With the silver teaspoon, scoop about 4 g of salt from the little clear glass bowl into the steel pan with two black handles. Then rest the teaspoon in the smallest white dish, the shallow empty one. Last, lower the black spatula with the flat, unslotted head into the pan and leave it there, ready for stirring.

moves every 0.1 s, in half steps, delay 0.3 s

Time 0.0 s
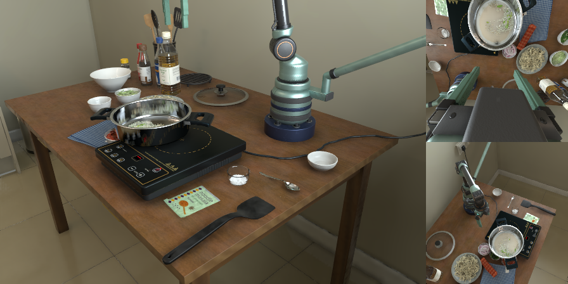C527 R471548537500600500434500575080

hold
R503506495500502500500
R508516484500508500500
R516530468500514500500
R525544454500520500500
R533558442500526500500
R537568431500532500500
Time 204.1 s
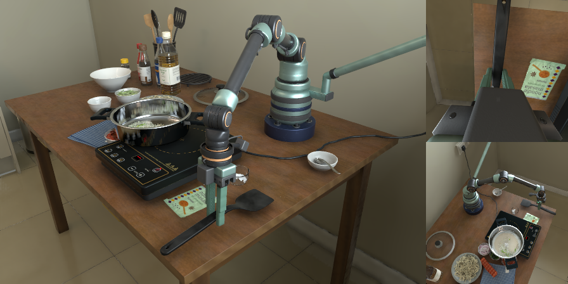C527 R497630414495599490435504576021

R438454581499512502500
R435458582499512502500
R433462581501510503500
R433462581502510501500
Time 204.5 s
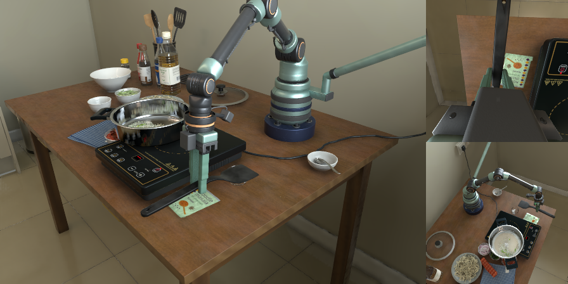C527 R486618428493599489440504580021

R435462582502510501500
R432462582502510501500
R432462582502510501500
R434462584501510503500
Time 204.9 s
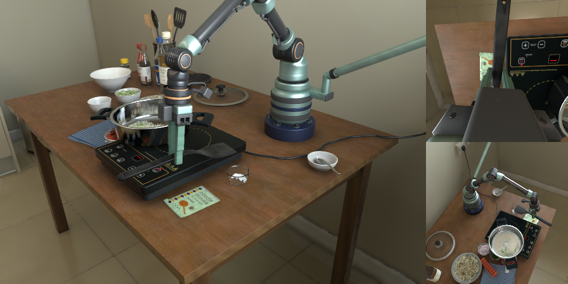C527 R471609446490599490447503585021

R434464584501510503500
R433466585500512504500
R435468586498514506500
R437472590498514506500
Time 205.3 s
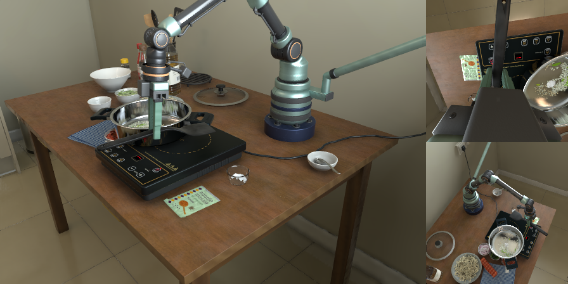C527 R457601464488599492454502589021

R437478593497516508500
R441488595497520512500
R444500597495520516500
R450522596494522517500
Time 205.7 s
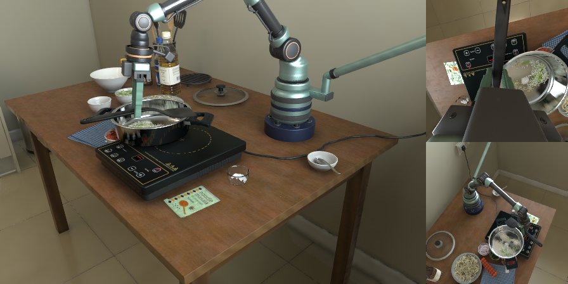C527 R443594483483598492463501593021

R462542585494522517500
R477554561495518516500
R490554537495514511500
R497544519
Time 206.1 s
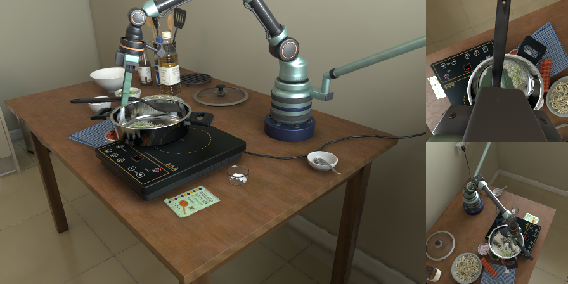C527 R431597502471595492478502598021

R500530507499502502500
R501524503
R500518500
R500510500
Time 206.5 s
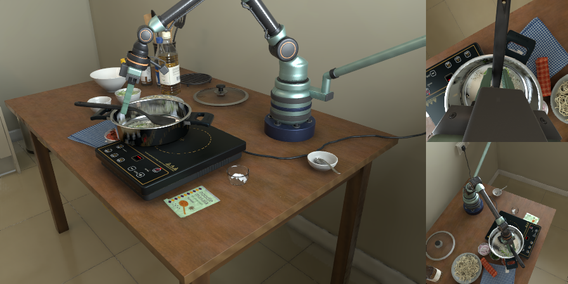C527 R429607510464593491486504599021

hold
hold
hold
hold
